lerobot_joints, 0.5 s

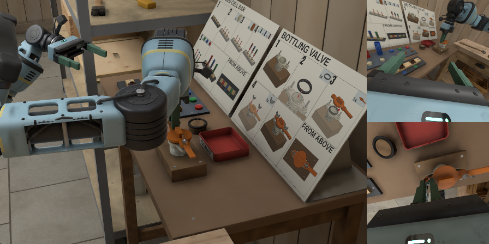R joints 116 13 -83 82 -93 97 68, 539 -31 98, 0 -1 -100, 0 -100 1, 12. L joints 18 25 43 130 103 -80 139, 389 335 156, 63 -76 -15, -77 -64 1, 110. Torso joints 400. Base. Camera 227 -1070 691, 27 83 -48, 95 -32 -2
{"right_j1.pos": 115.5, "right_j2.pos": 13.4, "right_j3.pos": -83.0, "right_j4.pos": 81.6, "right_j5.pos": -93.1, "right_j6.pos": 96.8, "right_j7.pos": 67.8, "right_grip.pos": 11, "left_j1.pos": 18.0, "left_j2.pos": 24.7, "left_j3.pos": 43.2, "left_j4.pos": 130.3, "left_j5.pos": 103.2, "left_j6.pos": -80.5, "left_j7.pos": 139.1, "left_grip.pos": 100, "t1.pos": 399.7, "forward.pos": 0.0, "left.pos": 0.0, "turn_left.pos": 0.0}

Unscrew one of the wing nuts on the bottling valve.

{"right_j1.pos": 115.5, "right_j2.pos": 13.4, "right_j3.pos": -83.0, "right_j4.pos": 81.6, "right_j5.pos": -93.1, "right_j6.pos": 96.8, "right_j7.pos": 67.8, "right_grip.pos": 24, "left_j1.pos": 18.0, "left_j2.pos": 24.7, "left_j3.pos": 43.2, "left_j4.pos": 130.3, "left_j5.pos": 103.2, "left_j6.pos": -80.5, "left_j7.pos": 139.1, "left_grip.pos": 100, "t1.pos": 399.7, "forward.pos": 0.0, "left.pos": 0.1, "turn_left.pos": 0.0}
